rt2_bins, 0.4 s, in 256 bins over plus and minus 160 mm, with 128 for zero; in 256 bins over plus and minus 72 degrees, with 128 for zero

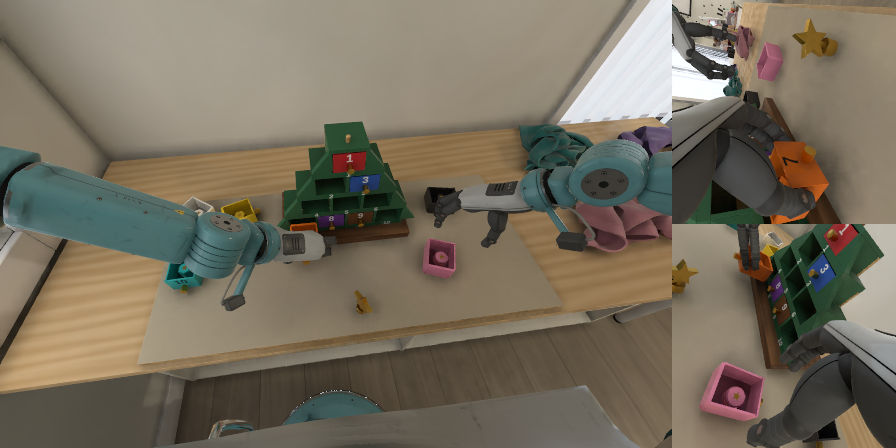R 421 -289 884, 0 0 -100, 64 77 0, 77, tips 15 1 125, 21 93 125, 4 93 125. L 442 20 837, 50 0 -87, -1 100 -1, 53, tips 15 -11 124, 21 -79 125, 4 -79 125. Base. Camera 157 -8 1312, 59 -7 -81, -12 -99 0

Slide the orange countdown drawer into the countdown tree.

0 128 128 128 128 128 128 50 128 128 128 128 128 128 128 128 128 144 129 127 126 126 129 152 128 128 128 128 128 128 128 128 128 128 128 128
